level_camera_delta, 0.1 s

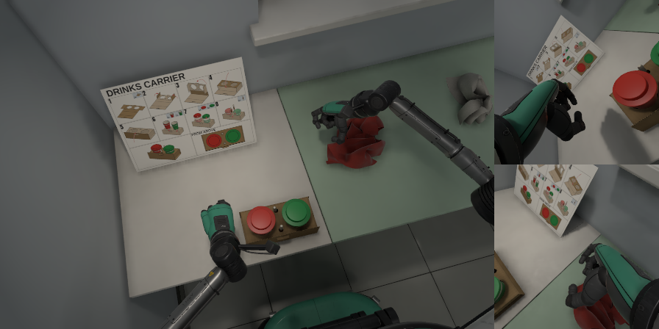R 179 862 491, -17 92 -34, -59 18 79, 31, tips 16 15 107, 16 78 108, 6 43 74, -10 40 66, -21 39 60. L -117 883 245, -23 96 15, 13 18 -98, 6, tips 18 -32 106, 18 -62 108, 6 -44 74, -10 -41 66, -22 -39 59. Base. Camera 1035, -5 90 42, 100 5 0

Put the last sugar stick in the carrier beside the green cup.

R500500500500500500499t500500500i500500500m500500500r500500500l500500500 L440487500504511497499t500500500i500501500m500501500r500500499l500500500 B500500500
